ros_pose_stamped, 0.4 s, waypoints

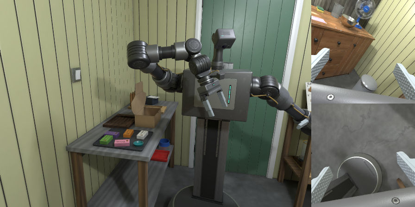R 361 28 285, 7 43 -90, 90 -42 -14, 110. L 385 386 223, 79 -61 -7, -56 -77 30, 110. Base. Camera 1216 36 522, -91 -32 -25, -33 95 0
right_pose: {position: {x: 0.3610, y: 0.0282, z: 0.2851}, orientation: {x: -0.830, y: -0.510, z: -0.146, w: 0.172}}
right_gripper: {position: 0.1100}
left_pose: {position: {x: 0.3848, y: 0.3859, z: 0.2235}, orientation: {x: 0.720, y: -0.125, z: 0.605, w: 0.316}}
left_gripper: {position: 0.1100}
base: {forward: 0.0000, left: 0.0000, turn_left: 0.000}

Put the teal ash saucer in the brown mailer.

right_pose: {position: {x: 0.3615, y: 0.0275, z: 0.2849}, orientation: {x: -0.830, y: -0.510, z: -0.146, w: 0.173}}
left_pose: {position: {x: 0.3857, y: 0.3847, z: 0.2234}, orientation: {x: 0.721, y: -0.125, z: 0.605, w: 0.315}}
base: {forward: -0.0218, left: 0.0017, turn_left: -0.161}
